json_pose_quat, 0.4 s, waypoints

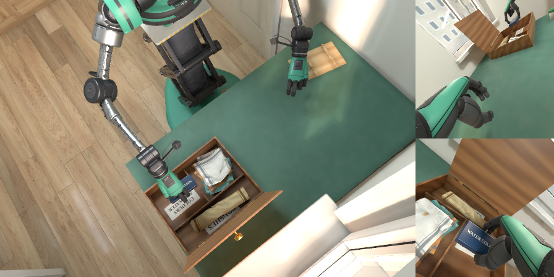R 596 -406 922, 0 0 -100, 100 1 0, 49, tips 15 14 124, 24 79 125, 6 78 125, -10 42 56, -22 42 51. L 526 196 904, 19 -17 -97, -69 68 -25, 30, tips 15 -24 125, 24 -69 125, 6 -69 125, -10 -40 66, -21 -39 60. Base. Camera 960 -348 2203, -34 11 -93, 58 81 -12
{"right": {"position": [0.596, -0.406, 0.922], "rotation": [0.001, 0.703, 0.711, 0.001], "gripper": 0.049, "thumb": [0.015, 0.014, 0.124], "index": [0.024, 0.079, 0.125], "middle": [0.006, 0.078, 0.125], "ring": [-0.010, 0.042, 0.056], "little": [-0.022, 0.042, 0.051]}, "left": {"position": [0.526, 0.196, 0.904], "rotation": [0.055, -0.385, 0.914, -0.116], "gripper": 0.030, "thumb": [0.015, -0.024, 0.125], "index": [0.024, -0.069, 0.125], "middle": [0.006, -0.069, 0.125], "ring": [-0.010, -0.040, 0.066], "little": [-0.021, -0.039, 0.060]}, "base": [0.000, 0.000, 0.000]}

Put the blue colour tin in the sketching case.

{"right": {"position": [0.622, -0.432, 0.875], "rotation": [0.004, 0.692, 0.722, 0.002], "gripper": 0.035, "thumb": [0.017, 0.038, 0.120], "index": [0.023, 0.069, 0.124], "middle": [0.005, 0.064, 0.122], "ring": [-0.011, 0.042, 0.056], "little": [-0.021, 0.041, 0.052]}, "left": {"little": [-0.021, -0.039, 0.059]}}
